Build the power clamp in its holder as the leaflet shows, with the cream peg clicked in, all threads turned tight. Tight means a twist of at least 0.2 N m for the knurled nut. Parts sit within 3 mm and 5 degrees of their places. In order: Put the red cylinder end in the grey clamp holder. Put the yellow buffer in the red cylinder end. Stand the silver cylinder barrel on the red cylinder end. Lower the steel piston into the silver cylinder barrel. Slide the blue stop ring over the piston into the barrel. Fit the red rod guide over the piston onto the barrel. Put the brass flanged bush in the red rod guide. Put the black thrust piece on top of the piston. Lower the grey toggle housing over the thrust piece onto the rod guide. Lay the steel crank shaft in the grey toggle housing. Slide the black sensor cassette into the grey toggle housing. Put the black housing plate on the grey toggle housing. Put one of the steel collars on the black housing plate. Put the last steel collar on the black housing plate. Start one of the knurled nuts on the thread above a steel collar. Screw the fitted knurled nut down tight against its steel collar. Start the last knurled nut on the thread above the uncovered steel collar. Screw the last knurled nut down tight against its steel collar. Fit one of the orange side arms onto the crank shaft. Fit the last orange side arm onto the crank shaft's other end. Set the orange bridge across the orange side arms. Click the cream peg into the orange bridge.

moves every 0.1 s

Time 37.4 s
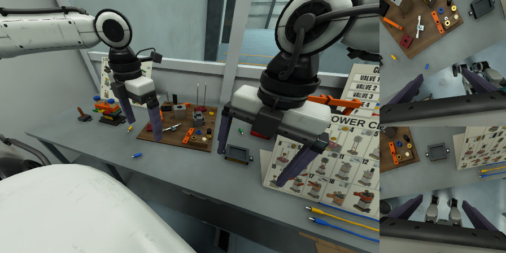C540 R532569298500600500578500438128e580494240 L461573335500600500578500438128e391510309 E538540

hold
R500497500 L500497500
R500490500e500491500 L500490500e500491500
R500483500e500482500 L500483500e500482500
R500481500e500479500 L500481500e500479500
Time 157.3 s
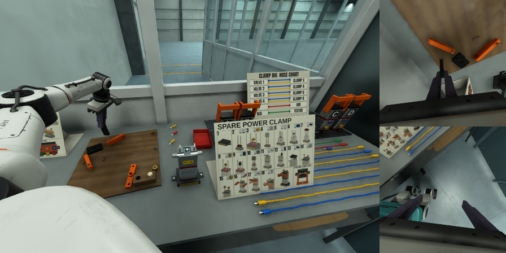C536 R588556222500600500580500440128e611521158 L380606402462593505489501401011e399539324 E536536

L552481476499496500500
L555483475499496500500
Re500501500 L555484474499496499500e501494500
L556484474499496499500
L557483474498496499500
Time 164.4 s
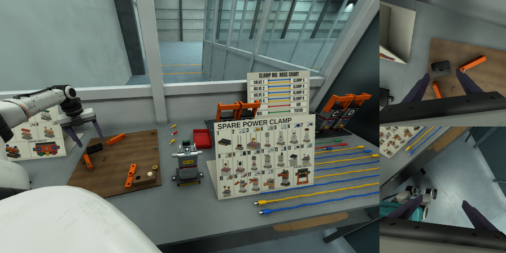C536 R588556222500600500580500440128e611520158 L371621382501600499584500554085e385542309 E536536

L497515504501499501500
L501507502
L501502501
hold
hold
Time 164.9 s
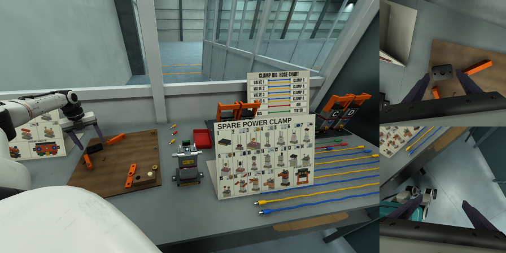C536 R588556222500600500580500440128e611520158 L370625383500600500584500554085e386542311 E536536

L500507499
L500513499
L500515499
L500514500
L500508500
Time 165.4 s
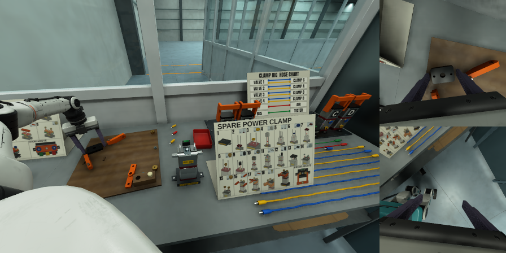C536 R588556222500600500580500440128e611520158 L370631382500600500584500554085e387541312 E536536

hold
L500500500
L500500500500500500460
L500500500500500500460
L500500500500500500460
L500500500500500500460
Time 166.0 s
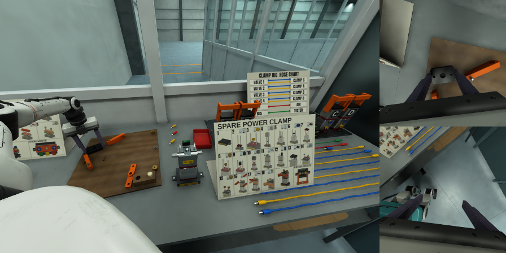C536 R588556222500600500580500440128e611520158 L370632382500600500584500554071e387541313 E536536

L500500500500500500490
L500500500500500500490
L500500500500500500490
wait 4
L500490500
L503478499
L513466496500501499500
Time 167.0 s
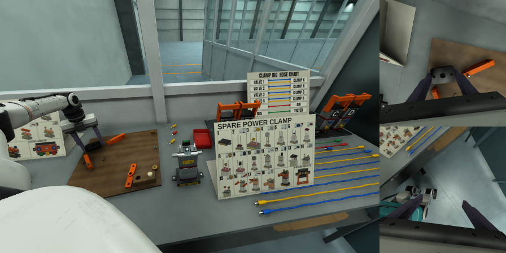C536 R588556222500600500580500440128e611520158 L371625382500600500584500554071e386542310 E536536

L525459492500503499500
L538463488500504500500
L549471484499505500500
L554476482499505500500
L556477482499506500500
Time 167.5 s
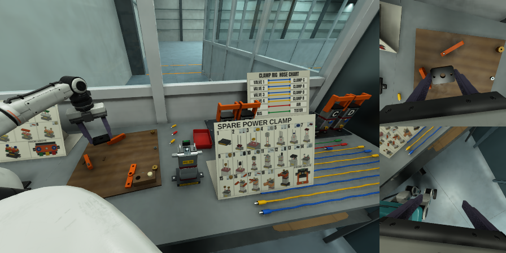C536 R588556222500600500580500440128e611520158 L395607374499600501588500547071e379546301 E536536

L556477481499506499500
L557477481499506499500
L557478481499506499500
L557479481498506499500
L557480481498506499500
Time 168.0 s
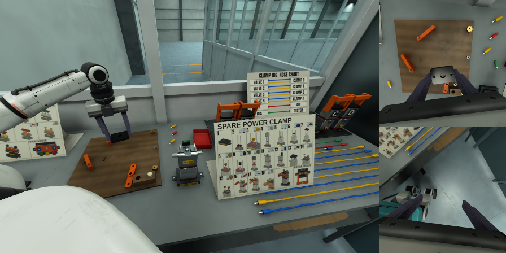C536 R588556222500600500580500440128e611520158 L425595364499600501593500537071e381543304 E536536

L558481481499506499500
L558481481499506499500
L559482481499506499500
L559484481499506499500
L558484481499506499500e528475525
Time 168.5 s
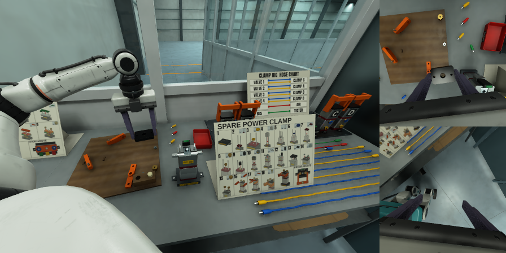C536 R588556222500600500580500440128e611520158 L457585354499600501596500527071e391536317 E536536

L558484480499506499500
L558483481500506499500
L558485481499506499500
L556487482499505500500
L550493484499505499500
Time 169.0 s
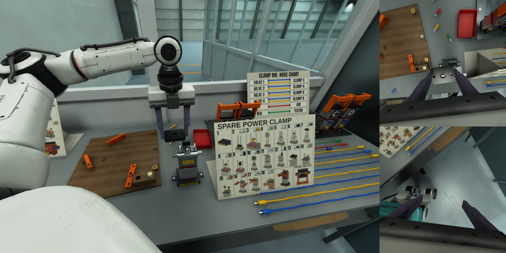C536 R588556222500600500580500440128e611520158 L488577344499600501599501516071e413521330 E536536

L541501486500504499500e532487510
L523510492500502499500
L507514498
L500510500
hold
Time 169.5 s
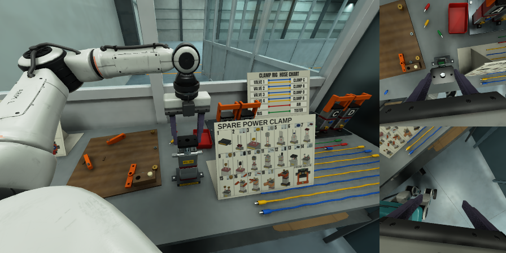C536 R588555222500600500580500440128e611520158 L496581341500600500599500514071e422519333 E536536

L500500500
hold
hold
L499501500
L500503500500501500500
L500505500
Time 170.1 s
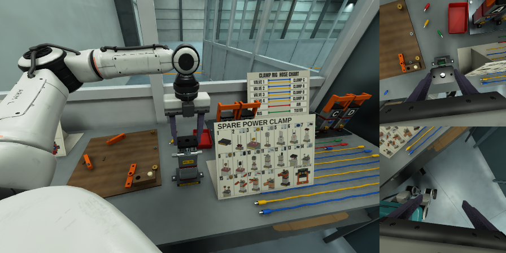C536 R588555222500600500580500440128e611520158 L496582341500600500599500513071e422520333 E536536

L500505500
L500505500
L500505500
L500505500
L500505500
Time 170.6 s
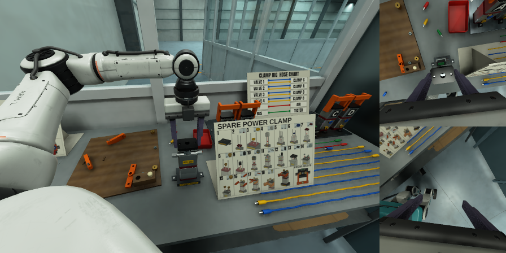C536 R588555222500600500580500440128e611520158 L496585341500600500599500513071e422521333 E536536

L500505500
L500505500
L500505500
L500505500
L500505500
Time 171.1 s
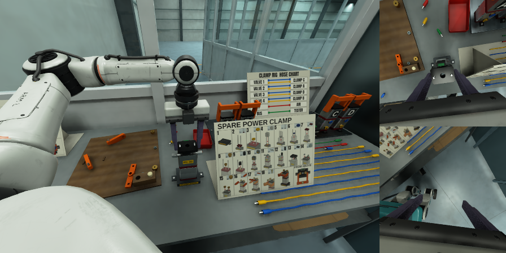C536 R588555222500600500580500440128e611520158 L496588341500600500599500513071e422522333 E536536

L500506500
L500506500
L500505500
L500505500
hold
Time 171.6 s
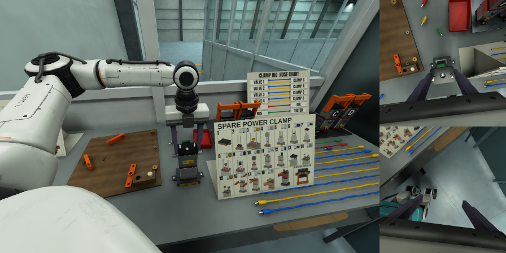C536 R588555222500600500580500440128e611520158 L496591341500600500599500513071e421523334 E536536

L500502500
hold
hold
L500500500
hold
hold
hold
L500500500500500500510
L500500500500500500509
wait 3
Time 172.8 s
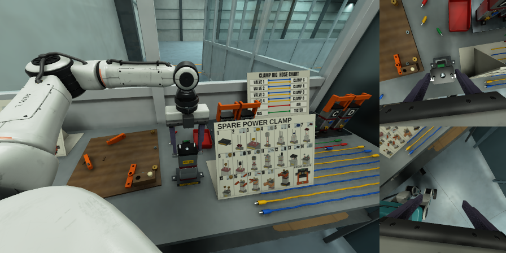C536 R588555222500600500580500440128e611520158 L496591341500600500599500513080e422523334 E536536

hold
L500499500
L500492500
L499483501
L496469504
L490461509500500500460
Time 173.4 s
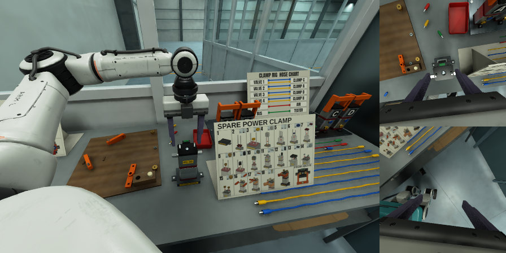C536 R588555222500600500580500440128e611520158 L495581342500600500599500513080e421521333 E536536

L479481520500500500460
L467510531499500501460
L462527536e475515492
L463532535
L464534533501500500471
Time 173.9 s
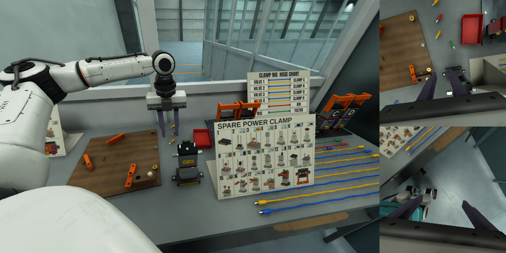C536 R588555222500600500580500440128e611520158 L477589359500600499599500513030e410526329 E536536

L465537532
L467539531
L469540530
L469541529
L470541528e498506499
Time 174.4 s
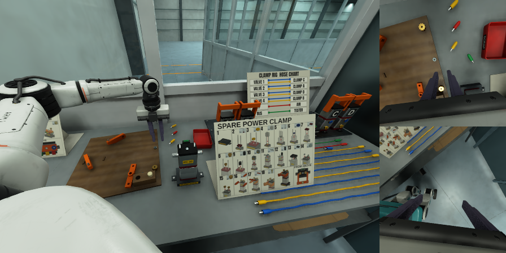C536 R588555222500600500580500440128e611520158 L459611376500600499599500513028e404534327 E536536

L474538525
L480533520
L488527512
L496518505
L500509501
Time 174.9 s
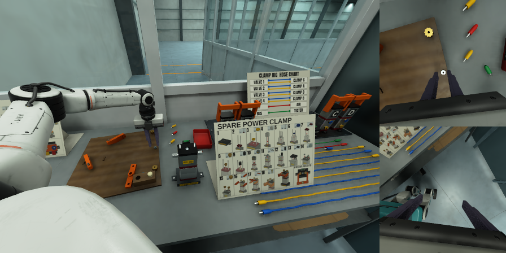C536 R588556222500600500580500440128e611520158 L451626383500600499599500513028e406538328 E536536

L501503500
hold
hold
L501505500500499500500
L501510500
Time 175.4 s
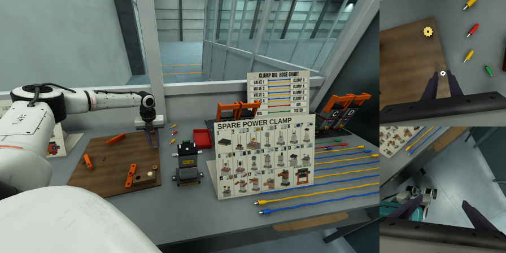C536 R588556222500600500580500440128e611520158 L452628383500600500599500514028e406538328 E536536

L501512500
L501511500501500500500
L500506500
hold
hold
L500500500500500500471
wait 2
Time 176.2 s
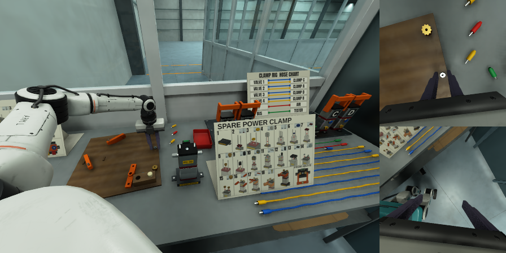C536 R588556222500600500580500440128e611520158 L452632383500600500599500514028e407539329 E536536

hold
hold
hold
hold
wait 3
L502491499
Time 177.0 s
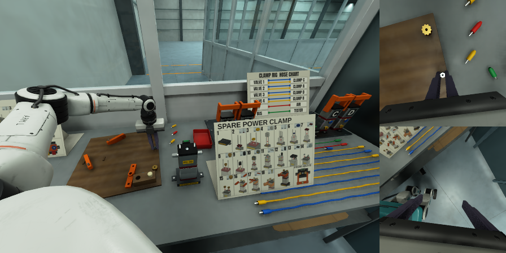C536 R588556222500600500580500440128e611520158 L452632383500600500599500514014e407539329 E536536

L505480497500500499500
L513469490
L522462482
L528458477
L530458475e505485502
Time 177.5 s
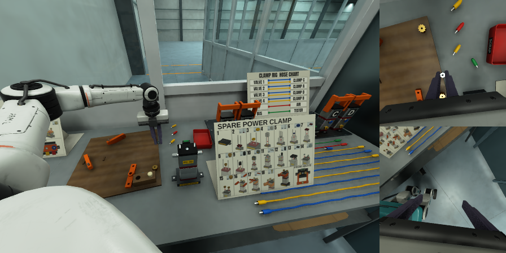C536 R588556222500600500580500440128e611520158 L461614376501600501599499514014e404536327 E536536

L532458474e508486504
L533458473e512487506
L534461473e515486507
L536462472e519484508
L537464470e522482508
